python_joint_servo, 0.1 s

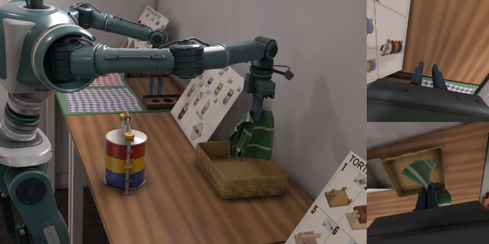R joints 99 41 -102 58 -81 89 -153, 590 -348 1085, 1 0 -100, -18 -98 0, 3. L joints 87 38 -98 76 90 -81 -63, 548 234 981, -1 0 -100, -98 20 1, 22. Torso joints 482. Base. Camera -431 -1652 1668, 48 80 -35, 87 -48 8
right.servo_j([1.735, 0.708, -1.772, 1.013, -1.416, 1.551, -2.673])
right.gripper.move(0.003)
left.servo_j([1.516, 0.660, -1.702, 1.330, 1.577, -1.405, -1.105])
left.gripper.move(0.022)
torso.move(0.482)
base.move(0.000, 0.000, 0.000)

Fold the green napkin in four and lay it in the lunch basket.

right.servo_j([1.697, 0.731, -1.789, 1.030, -1.421, 1.500, -2.677])
right.gripper.move(0.000)
